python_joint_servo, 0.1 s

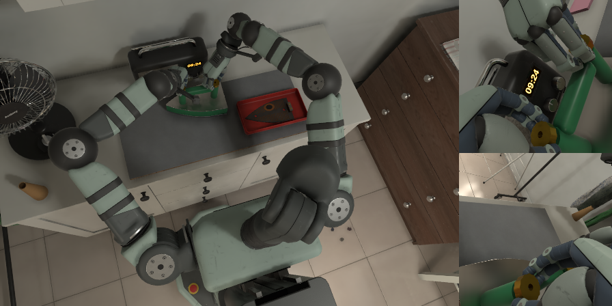R joints 121 12 43 63 20 -74 -117, 542 -63 144, 1 -2 -100, -45 89 -2, 21, tips 12 22 104, 20 56 105, 5 55 104, -8 34 53. L joints 120 26 72 98 56 0 -42, 548 47 145, -1 0 -100, -88 47 1, 21, tips 13 -22 104, 20 -56 105, 5 -56 105, -8 -34 53. Torso joints 631. Base. Camera 41 135 1016, 28 -18 -94, -30 -95 10
right.servo_j([2.115, 0.202, 0.744, 1.094, 0.350, -1.296, -2.037])
right.gripper.move(0.021)
right.move_thumb(0.012, 0.022, 0.104)
right.move_index(0.020, 0.056, 0.105)
right.move_middle(0.005, 0.055, 0.104)
right.move_ring(-0.008, 0.034, 0.053)
left.servo_j([2.095, 0.454, 1.264, 1.711, 0.974, 0.005, -0.733])
left.gripper.move(0.021)
left.move_thumb(0.013, -0.022, 0.104)
left.move_index(0.020, -0.056, 0.105)
left.move_middle(0.005, -0.056, 0.105)
left.move_ring(-0.008, -0.034, 0.053)
torso.move(0.631)
base.move(0.000, 0.000, 0.000)

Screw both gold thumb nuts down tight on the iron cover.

right.servo_j([2.142, 0.401, 0.931, 1.371, 0.512, -0.865, -1.735])
right.gripper.move(0.006)
right.move_thumb(0.014, 0.037, 0.100)
right.move_index(0.019, 0.050, 0.104)
right.move_middle(0.005, 0.050, 0.103)
right.move_ring(-0.008, 0.034, 0.052)
left.servo_j([2.055, 0.515, 1.255, 1.620, 0.822, -0.237, -1.188])
left.gripper.move(0.005)
left.move_thumb(0.014, -0.032, 0.102)
left.move_index(0.019, -0.051, 0.104)
left.move_middle(0.005, -0.051, 0.104)
left.move_ring(-0.008, -0.034, 0.051)
